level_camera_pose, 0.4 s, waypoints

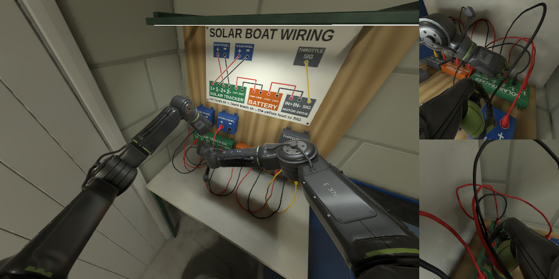R -3 553 568, 38 61 69, -88 0 48, 3, tips 19 34 106, 18 58 108, 7 45 63, -10 43 56, -22 42 51. L -43 393 589, 2 45 89, -60 -71 38, 3, tips 18 -34 106, 19 -59 108, 6 -45 63, -10 -43 56, -22 -42 51. Base. Head -2 39. Camera 644, 0 63 77, 100 0 0
R499638392538561569412500548003t500500500i500500500m500500500r500500500l500500500 L489598397502545589440429538003t500500500i500500500m500500500r500500500l500500500 B500500500 E500500

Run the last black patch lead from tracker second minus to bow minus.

R502640395538561569412500548000t501504498i501496498l501500501 L491601400503545589440429538000t500496499i500505497m500500501
